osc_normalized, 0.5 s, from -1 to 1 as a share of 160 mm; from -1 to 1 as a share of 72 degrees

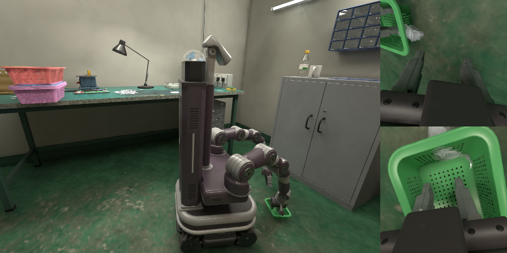R 473 47 19, 9 38 -92, 98 -21 1, 36. L 525 221 82, -1 -49 -87, 30 83 -47, 60. Base. Camera -261 -845 963, 12 94 -32, 99 -13 2

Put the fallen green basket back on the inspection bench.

[0.003, -0.002, 0.208, 0.000, 0.000, 0.000, 0.24, 0.000, 0.000, -0.002, 0.000, 0.000, 0.000, -0.27, 0.000, 0.000, 0.000]
